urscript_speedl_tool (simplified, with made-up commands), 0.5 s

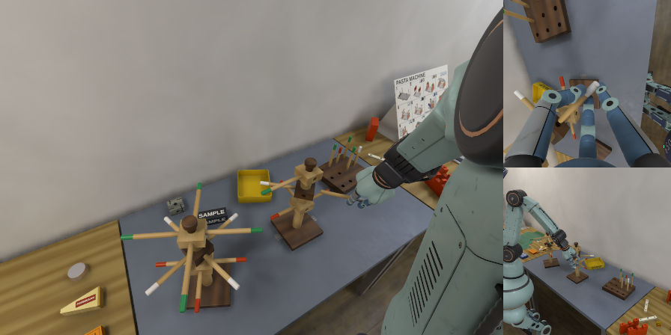R 302 516 440, -1 92 39, -16 38 -91, 17, tips 0 -10 147, 14 16 156, -15 12 156. Base. Head -29 42. Camera 730, 0 67 74, 100 0 0

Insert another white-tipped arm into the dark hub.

speedl(in_tool([-0.018, 0.000, 0.003, 0.00, -0.01, 0.01]), a=5)
rq_move(251)
set_thumb([0.000, 0.000, 0.000])
set_index([0.000, 0.000, 0.000])
set_middle([0.000, 0.000, 0.000])
set_base([0.000, 0.000, 0.000])
set_head([0.00, 0.00])
